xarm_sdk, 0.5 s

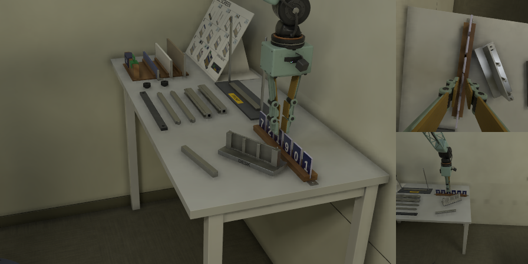R 989 -226 878, 0 0 -100, -100 1 0, 20. Camera 360 -1390 1485, 28 86 -44, 95 -31 0
arm.set_servo_cartesian([989.1, -226.1, 878.0, 179.8, 0.0, -90.4])
arm.set_gripper_position(97)

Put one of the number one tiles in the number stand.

arm.set_servo_cartesian([988.9, -225.9, 878.7, 179.9, 0.0, -90.4])
arm.set_gripper_position(8)
